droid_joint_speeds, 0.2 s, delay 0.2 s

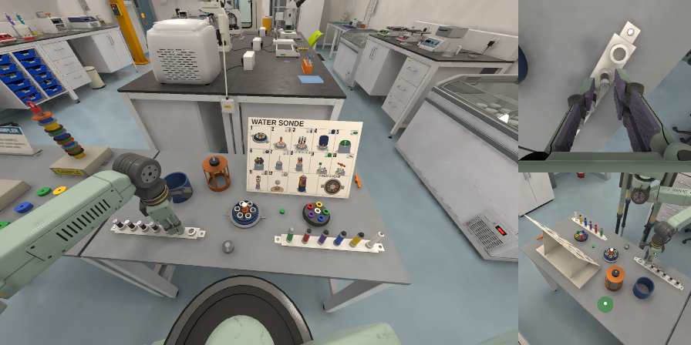R joints -91 100 88 126 81 86 43, 572 178 63, 0 0 -100, -98 -20 0, 27. Torso joints 608. Base. Camera 235 -20 580, 68 -17 -71, -24 -97 0

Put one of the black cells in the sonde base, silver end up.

[0.00, 0.00, 0.00, 0.00, 0.00, 0.00, 0.00, 1.00, 0.000, 0.000, 0.000, 0.00]
